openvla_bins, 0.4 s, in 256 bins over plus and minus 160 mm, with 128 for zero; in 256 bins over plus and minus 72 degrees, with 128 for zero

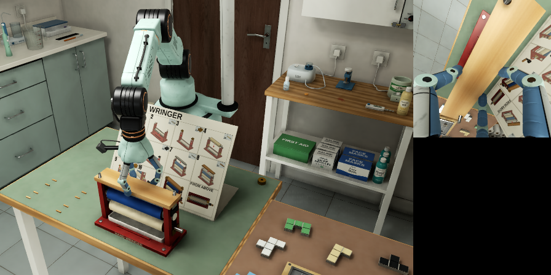R -191 126 1086, -1 86 51, 48 -44 76, 67, tips 0 -47 147, 34 20 146, -33 20 146. Base. Camera 816, 1 -87 -50

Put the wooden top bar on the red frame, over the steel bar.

128 129 128 128 128 128 141 128 112 130 135 138 129 120 139 129 128 128 128
